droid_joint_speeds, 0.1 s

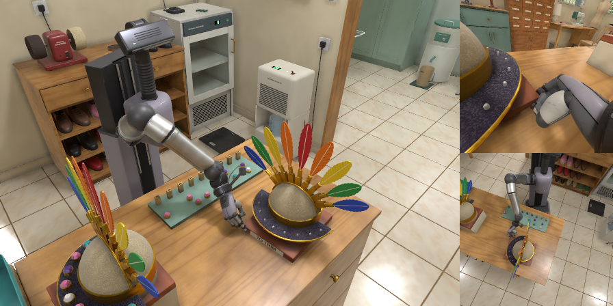R joints 140 28 10 101 62 38 -12, 615 -292 18, 60 20 -77, 28 -96 -3, 3, tips 17 37 68, 10 68 108, 5 37 62, -9 34 56. Torso joints 530. Base. Camera 892 -985 839, -35 73 -58, 90 43 -1

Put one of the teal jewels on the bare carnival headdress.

[0.00, 0.00, 0.00, 0.00, 0.00, 0.00, 0.00, 1.00, 0.000, 0.000, 0.000, 0.000, 0.000, 0.000, 0.000, 0.000, 0.000, 0.000, 0.000, 0.000, 0.000, 0.000, 0.000, 0.00]
